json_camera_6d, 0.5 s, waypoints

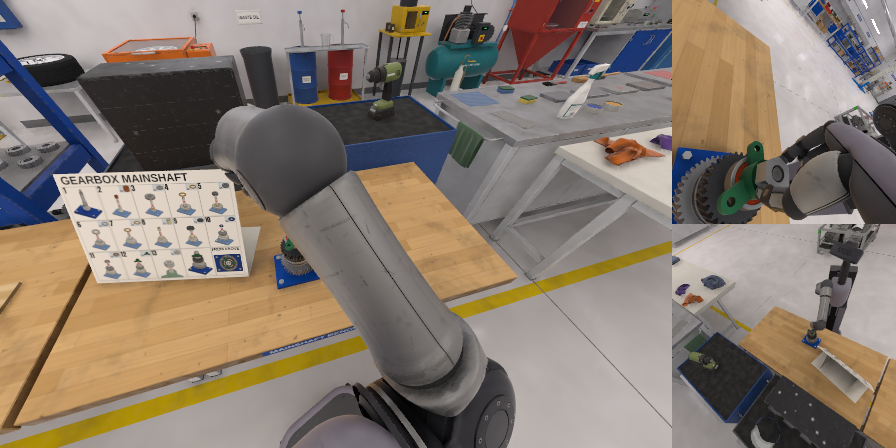R -103 6 533, 1 67 74, 91 30 -28, 14, tips 14 21 104, 12 57 106, 6 37 53, -8 37 47. Base. Head -35 48. Camera 584, 0 -67 -74
{"arm": {"position": [-0.103, 0.006, 0.533], "rotation": [0.416, -0.678, 0.606, 0.909, 0.303, -0.285], "gripper": 0.014, "thumb": [0.014, 0.021, 0.104], "index": [0.012, 0.057, 0.106], "middle": [0.006, 0.037, 0.053], "ring": [-0.008, 0.037, 0.047]}, "base": [0.000, 0.000, 0.000], "head": [-0.613, 0.837]}

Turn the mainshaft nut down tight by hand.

{"arm": {"position": [-0.104, 0.006, 0.532], "rotation": [0.414, -0.677, 0.608, 0.910, 0.302, -0.283], "gripper": 0.019, "thumb": [0.014, 0.016, 0.104], "index": [0.013, 0.061, 0.106], "middle": [0.006, 0.037, 0.053], "ring": [-0.008, 0.036, 0.047]}, "base": [0.000, 0.000, 0.000], "head": [-0.610, 0.836]}
